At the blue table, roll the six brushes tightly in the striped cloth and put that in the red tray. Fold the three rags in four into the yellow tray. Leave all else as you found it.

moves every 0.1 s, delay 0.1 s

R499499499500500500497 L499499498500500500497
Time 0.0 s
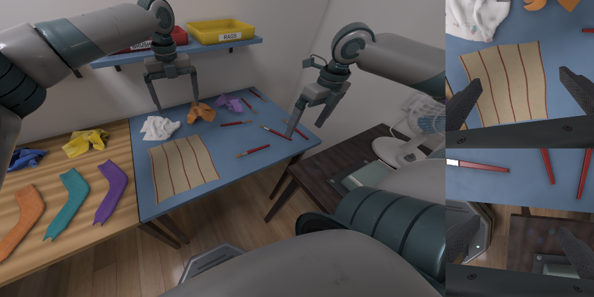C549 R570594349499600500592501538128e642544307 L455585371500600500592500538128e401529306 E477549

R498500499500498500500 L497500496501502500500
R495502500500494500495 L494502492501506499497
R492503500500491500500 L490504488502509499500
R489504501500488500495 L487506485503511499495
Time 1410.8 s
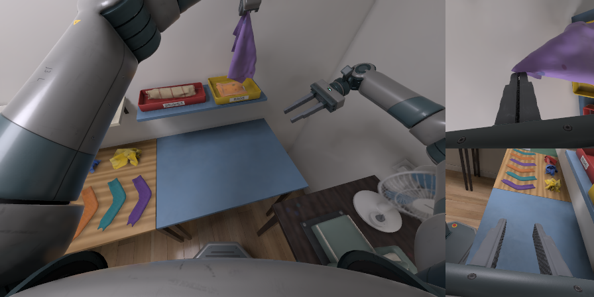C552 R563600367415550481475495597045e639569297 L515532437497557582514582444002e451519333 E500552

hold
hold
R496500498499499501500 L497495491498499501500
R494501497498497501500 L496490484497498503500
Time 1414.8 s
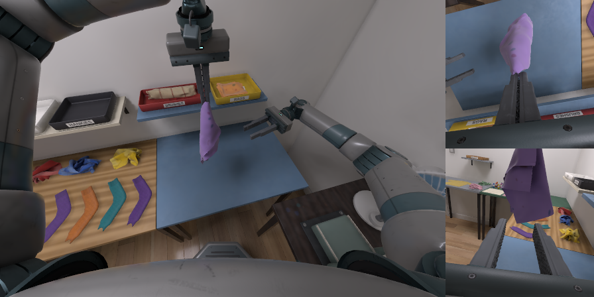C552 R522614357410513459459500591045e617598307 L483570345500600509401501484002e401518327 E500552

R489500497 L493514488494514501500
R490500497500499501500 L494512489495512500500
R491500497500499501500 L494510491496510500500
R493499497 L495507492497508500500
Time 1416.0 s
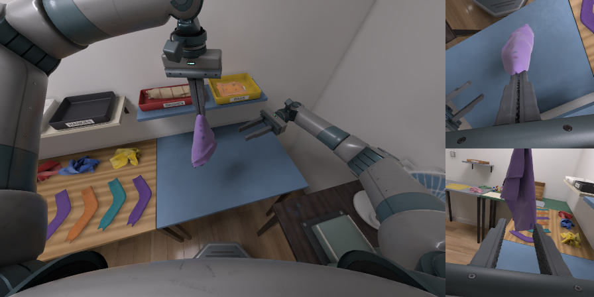C552 R517615356410511458458500591045e614601307 L480577340500600500400500506002e397525328 E500552

hold
L500500499
hold
hold
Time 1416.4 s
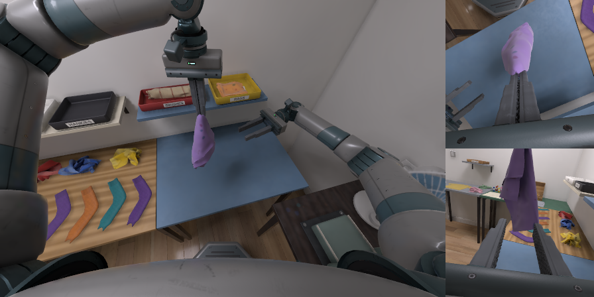C552 R517615356410511458458500591045e614601307 L480577340500600500400500506002e397525328 E500552

L499499499
hold
hold
hold
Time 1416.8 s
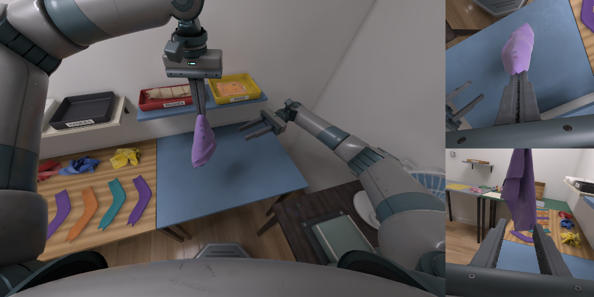C552 R517615356410511458458500591045e614601307 L480577340500600500400500506002e397526328 E500552

hold
hold
hold
hold
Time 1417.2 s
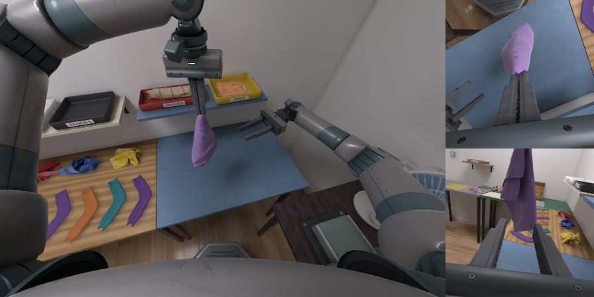C552 R517615356410511458458500591045e614601307 L480577340500600500400500506002e397526328 E500552

hold
hold
hold
hold
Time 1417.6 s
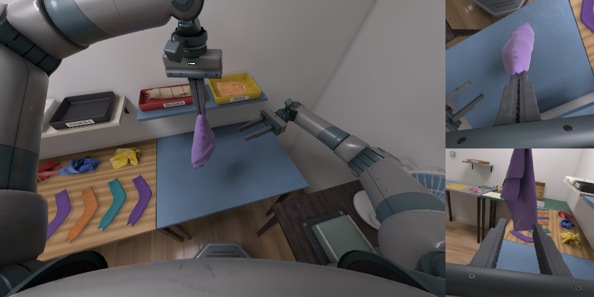C552 R517615356410511458458500591045e614601307 L480577340500600500400500506002e397526328 E500552

hold
hold
hold
hold
R497498496 L499499498500503500500
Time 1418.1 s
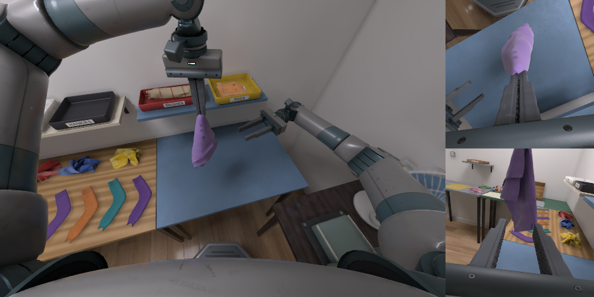C552 R517615356410511458458500591045e614601307 L480577340500600500400500506002e397526328 E500552

R494497493500500501497 L499499498500507500500
R491497490 L499499498500510500500
R489496489499499501497 L500499499500511500500
R487496488 L500499499500513500500
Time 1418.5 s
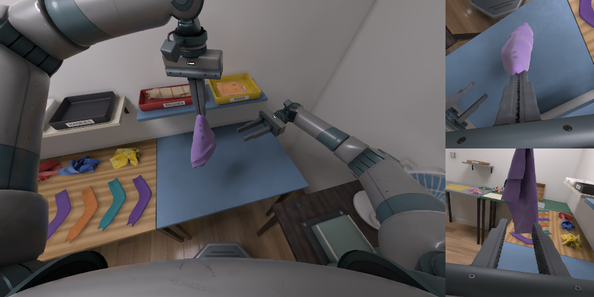C552 R515614354410510458458500591038e615601307 L480577340500600500401500515002e397526329 E500552

R486495487500499501497 L499499499500514500500
R485495486 L499500499500515500500e501501501
R485495486500499501497 L499499499500515500500e500496499
R485495485 L499499498500515500500
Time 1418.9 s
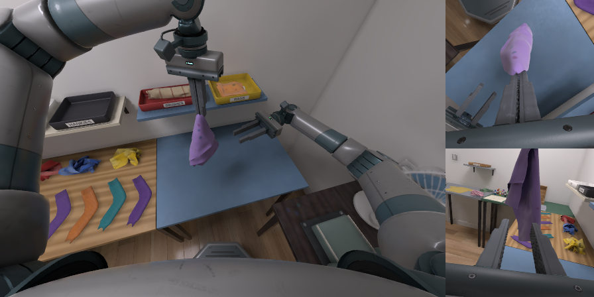C552 R510613350410509457457500590032e614603306 L480577340500600500405500532002e398527329 E500552

R485495485499499501497e498501501 L499499498500515500500
R486495486e498500501 L499499498500515500500
R487495488 L500499499500514500500
R488496488 L500500499500513500500
